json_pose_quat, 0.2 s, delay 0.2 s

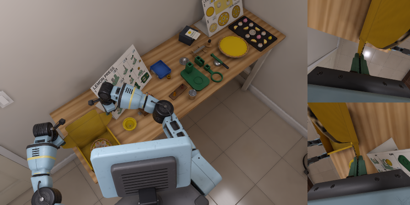R 618 -149 221, 2 17 -98, 99 -14 0, 2. L 630 142 219, 0 -10 -100, -100 -6 1, 2. Base. Camera -34 40 1451, 37 -31 -87, -65 -76 -1
{"right": {"position": [0.618, -0.149, 0.221], "rotation": [0.059, -0.751, -0.655, -0.065], "gripper": 0.002}, "left": {"position": [0.630, 0.142, 0.219], "rotation": [0.036, 0.727, -0.685, 0.032], "gripper": 0.002}, "base": [0.000, 0.000, 0.000]}

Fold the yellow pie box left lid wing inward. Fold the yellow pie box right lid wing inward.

{"right": {"position": [0.589, -0.133, 0.222], "rotation": [0.031, -0.922, -0.377, -0.083], "gripper": 0.000}, "left": {"position": [0.601, 0.129, 0.219], "rotation": [0.020, 0.911, -0.410, 0.040], "gripper": 0.000}}
